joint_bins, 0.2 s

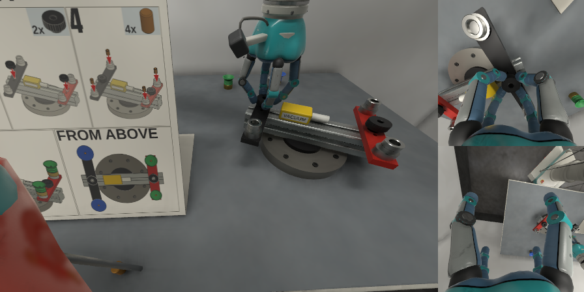R joints 95 66 -67 85 -75 105 132, 492 -310 360, 0 0 -100, 0 100 0, 126, tips 0 -73 123, 72 0 123, 0 72 123, -72 0 123. L joints 86 43 -91 103 -91 71 -163, 429 131 99, 1 0 -100, -51 86 -1, 25, tips 0 19 122, 19 0 122, 0 -20 123, -20 0 122. Torso joints 512. Base. Head 34 46. Camera 143 45 257, 58 39 -72, 56 -83 0

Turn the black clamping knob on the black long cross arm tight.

128 128 128 128 128 128 128 255 128 128 128 128 128 128 128 128 128 128 128 128 128 128 128 128 128 128 128 23 128 138 133 142 128 136 128 112 137 113 128 136 128 128 128 128 128 128
